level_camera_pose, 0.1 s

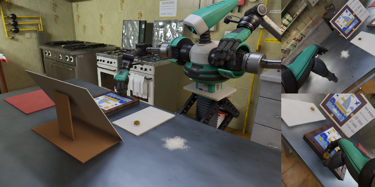R -106 418 1193, 0 100 -3, -40 -2 -91, 35, tips 15 22 125, 24 72 126, 6 71 125, -10 40 66, -21 39 59. L 319 161 797, -13 99 -9, 82 16 56, 96, tips 15 12 123, 21 -106 124, 4 -106 125, -13 -107 122, -28 -104 102. Base. Camera 468, 0 34 94, 100 1 0
R473604548500600497460498409035t500500500i500500500m500500500r500500500l500500500 L580540449487599491582516556096t500500500i500500500m500500500r500500500l500500500 B500500500

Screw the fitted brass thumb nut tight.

R473605548500600497460498409028t500506500i500494500m500495500
